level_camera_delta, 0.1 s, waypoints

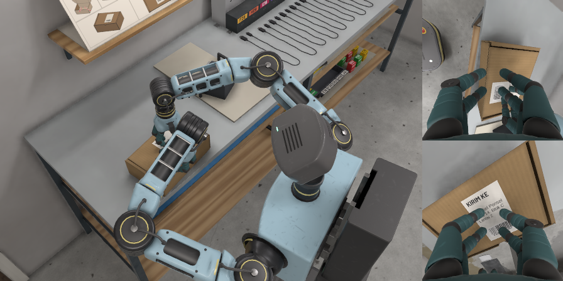R -169 1018 826, -1 100 1, 91 0 40, 23, tips 19 -21 132, 19 19 132, -19 18 131, -19 -18 131. L -146 989 717, -31 93 19, -80 -37 47, 21, tips 19 19 131, 19 -18 131, -19 -18 131, -19 18 131. Base. Camera 1122, -3 78 63, 100 3 0

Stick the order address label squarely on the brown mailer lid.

R520522486500532499497t499503499i500499499m500500500r500500500 L423458391492518490528t500514500i500485500m500485500r500516500 B499500501
